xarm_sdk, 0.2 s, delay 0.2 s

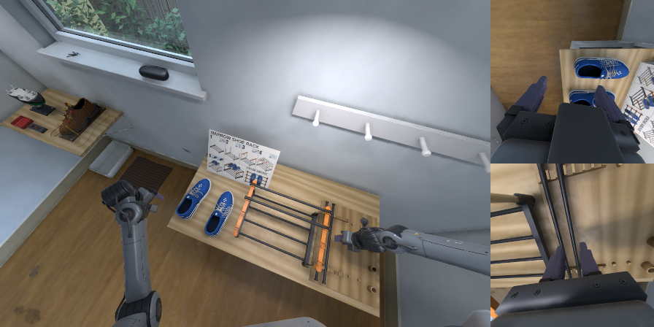R 194 -474 908, 4 8 -100, -45 -89 -9, 30. L 419 379 1069, 0 0 -100, 78 -62 0, 94. Base. Camera 222 -7 1790, 45 -5 -89, -12 -99 0
right.set_servo_cartesian([194.0, -473.6, 907.6, -174.7, 0.1, -26.7])
right.set_gripper_position(269)
left.set_servo_cartesian([419.3, 379.4, 1069.3, 180.0, -0.1, 51.7])
left.set_gripper_position(850)
base.move(0.0, 0.0, 0.0)

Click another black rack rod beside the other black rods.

right.set_servo_cartesian([195.7, -470.7, 873.6, -174.8, -0.1, -26.7])
left.set_servo_cartesian([419.7, 379.4, 1069.7, 179.9, -0.1, 51.7])
base.move(-0.1, 0.1, 0.0)
